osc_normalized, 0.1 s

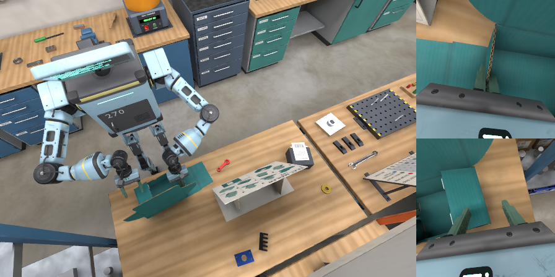R 467 -105 117, 54 -9 -83, 0 -99 11, 71. L 508 140 24, 52 4 -86, 2 -100 -3, 3. Base. Camera 885 180 1151, -47 16 -87, 39 92 -4

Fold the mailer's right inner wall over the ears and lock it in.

[0.041, 0.013, -0.066, -0.064, 0.022, -0.004, -0.29, 0.000, 0.000, 0.000, 0.000, 0.000, 0.000, 1.00, 0.000, 0.000, 0.000]
